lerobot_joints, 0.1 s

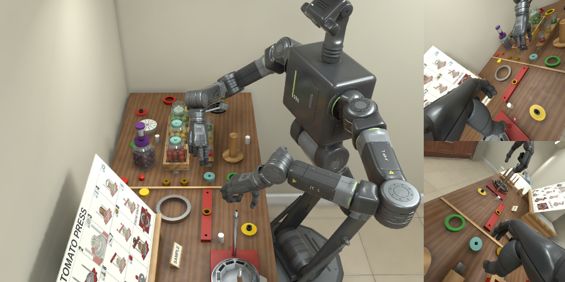R joints 31 38 -36 111 69 -78 -29, 396 -123 97, 0 0 -100, 28 96 0, 54, tips 15 12 124, 23 82 125, 6 81 125, -10 40 66, -21 39 59. L joints 75 73 -77 123 84 -54 4, 398 231 206, 0 -1 -100, -70 72 -1, 60, tips 15 -9 124, 24 -85 125, 6 -85 125, -10 -40 66, -21 -39 59. Torso joints 387. Base. Camera 811 1061 1191, -28 -73 -63, -94 35 0
{"right_j1.pos": 31.1, "right_j2.pos": 38.1, "right_j3.pos": -35.5, "right_j4.pos": 110.8, "right_j5.pos": 69.2, "right_j6.pos": -77.8, "right_j7.pos": -29.1, "right_grip.pos": 57, "right_thumb_x.pos": 14.7, "right_thumb_y.pos": 12.1, "right_thumb_z.pos": 124.3, "right_index_x.pos": 23.5, "right_index_y.pos": 81.5, "right_index_z.pos": 125.2, "right_middle_x.pos": 6.2, "right_middle_y.pos": 81.3, "right_middle_z.pos": 124.8, "right_ring_x.pos": -9.7, "right_ring_y.pos": 40.2, "right_ring_z.pos": 65.8, "right_little_x.pos": -21.5, "right_little_y.pos": 38.9, "right_little_z.pos": 59.5, "left_j1.pos": 75.4, "left_j2.pos": 73.2, "left_j3.pos": -76.7, "left_j4.pos": 122.6, "left_j5.pos": 83.9, "left_j6.pos": -54.4, "left_j7.pos": 3.8, "left_grip.pos": 63, "left_thumb_x.pos": 15.0, "left_thumb_y.pos": -9.4, "left_thumb_z.pos": 124.4, "left_index_x.pos": 23.9, "left_index_y.pos": -84.9, "left_index_z.pos": 124.9, "left_middle_x.pos": 6.3, "left_middle_y.pos": -84.5, "left_middle_z.pos": 125.2, "left_ring_x.pos": -10.0, "left_ring_y.pos": -40.4, "left_ring_z.pos": 65.7, "left_little_x.pos": -21.1, "left_little_y.pos": -39.1, "left_little_z.pos": 59.3, "t1.pos": 387.0, "forward.pos": 0.0, "left.pos": 0.0, "turn_left.pos": 0.0}

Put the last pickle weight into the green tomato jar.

{"right_j1.pos": 25.9, "right_j2.pos": 36.1, "right_j3.pos": -38.2, "right_j4.pos": 111.8, "right_j5.pos": 61.4, "right_j6.pos": -72.7, "right_j7.pos": -25.4, "right_grip.pos": 57, "right_thumb_x.pos": 14.8, "right_thumb_y.pos": 12.0, "right_thumb_z.pos": 124.3, "right_index_x.pos": 23.5, "right_index_y.pos": 81.7, "right_index_z.pos": 125.2, "right_middle_x.pos": 6.2, "right_middle_y.pos": 81.4, "right_middle_z.pos": 124.7, "right_ring_x.pos": -9.7, "right_ring_y.pos": 40.3, "right_ring_z.pos": 66.0, "right_little_x.pos": -21.3, "right_little_y.pos": 38.9, "right_little_z.pos": 59.5, "left_j1.pos": 75.4, "left_j2.pos": 73.2, "left_j3.pos": -76.7, "left_j4.pos": 122.6, "left_j5.pos": 83.9, "left_j6.pos": -54.4, "left_j7.pos": 3.8, "left_grip.pos": 63, "left_thumb_x.pos": 15.0, "left_thumb_y.pos": -9.3, "left_thumb_z.pos": 124.3, "left_index_x.pos": 24.0, "left_index_y.pos": -85.5, "left_index_z.pos": 125.2, "left_middle_x.pos": 6.3, "left_middle_y.pos": -84.3, "left_middle_z.pos": 125.2, "left_ring_x.pos": -10.1, "left_ring_y.pos": -40.1, "left_ring_z.pos": 65.5, "left_little_x.pos": -20.5, "left_little_y.pos": -38.6, "left_little_z.pos": 58.9, "t1.pos": 387.1, "forward.pos": 0.0, "left.pos": 0.0, "turn_left.pos": 0.0}
